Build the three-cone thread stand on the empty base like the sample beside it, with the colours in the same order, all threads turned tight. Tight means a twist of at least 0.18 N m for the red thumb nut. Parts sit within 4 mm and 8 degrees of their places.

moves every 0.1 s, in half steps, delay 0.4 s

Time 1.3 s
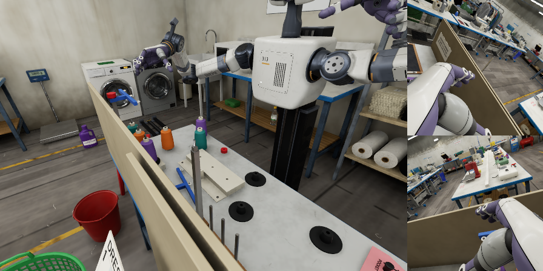C529 R454533439519550416406484469096t515488623i521606624m504606625r487607622l472604602e478565553 L564498349412534467465500594096t515512623i521394624m504394625r487393622l472396602e665520361

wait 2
L500504497500500497500
L500508494502502496500
L500514489502504493500e503516497
L501518486503506489500e504520496
L501524483502508485500e504524496
L498530483502512482500e499530493
L494534481502516482500e495536491
L488538484502518479500e492534488
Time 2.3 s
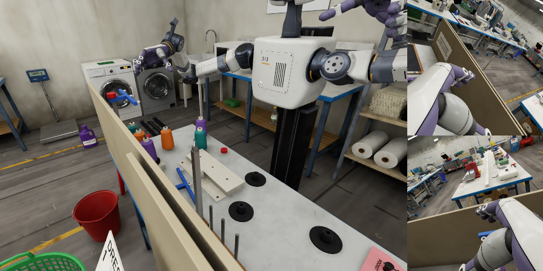C529 R454533439520550416406484469096t515488623i521606624m504606625r487607622l472604602e478565553 L564499348412536468466500594096t515512623i521394624m504394625r487393622l472396602e665521361

L482542487502522476500e486534485
L476544492500528473500e481534482
L469544499497532473500e477540484
L463544504495536474500e470534479
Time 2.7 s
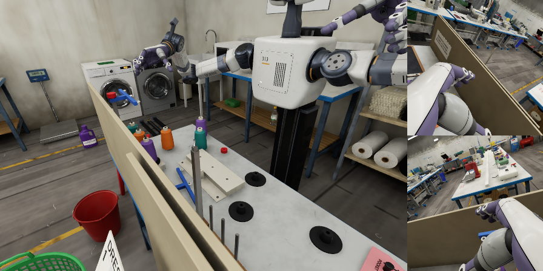C529 R454533439520550416406484469096t515488623i521606624m504606625r487607622l472604602e478565553 L563505345415547476474502596096t515512623i521394624m504394625r487393622l472396602e665527360

Re501496504 L454542510493538474500e464528479
Re500500503 L450540516488542473500e458522476
L445536523486546473500e451516474
Re499498501 L441534527484548471500e450508475
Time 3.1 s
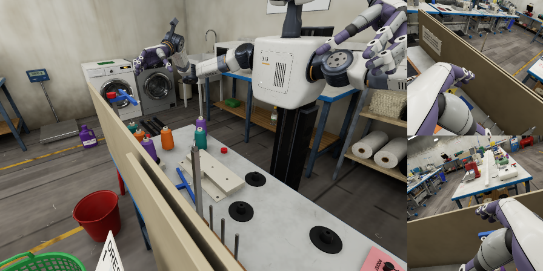C529 R454533439519550416406484469096t515488623i521606624m504606625r487607622l472604602e478565553 L559514344421561491492505600096t515512623i521394624m504394625r487393622l472396602e661534356

L445528529481544474500e451498477
Re499506496 L451522529478542477500e455492481
Re500506497 L455518531480540478500e458486484
Re500508497 L459516530478538479500e461482487
